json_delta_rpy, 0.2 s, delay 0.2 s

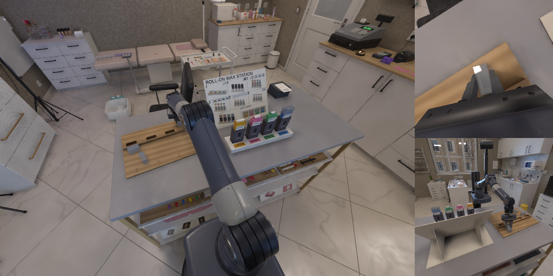R 785 59 913, 34 -6 -94, -16 -99 0, 27. Base. Head -18 48. Camera 17 129 1575, 64 -21 -74, -32 -95 0

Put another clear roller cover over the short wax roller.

{"arm": {"position": {"x": -2.8, "y": -5.2, "z": 35.1}, "rotation": {"roll": -0.1, "pitch": 0.0, "yaw": -1.0}, "grip": 0.01}}
